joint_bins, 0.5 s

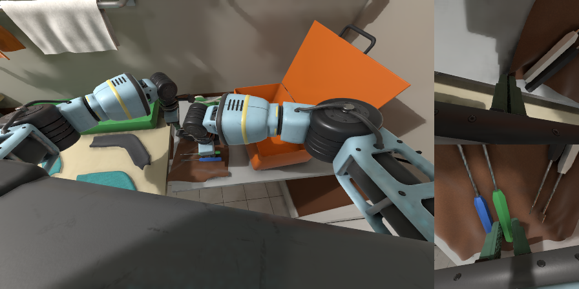R joints 107 -7 -104 76 78 -83 -17, 461 78 802, 10 -14 -98, 97 24 7, 17. L joints 93 39 -79 82 73 -84 -30, 567 255 800, 1 0 -100, -95 -31 -1, 2. Torso joints 415. Base. Head 9 57. Camera 179 11 1308, 53 9 -84, 16 -99 0

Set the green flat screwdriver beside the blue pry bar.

128 128 128 127 128 128 128 74 128 128 128 128 128 128 128 0 128 128 128 128 128 128
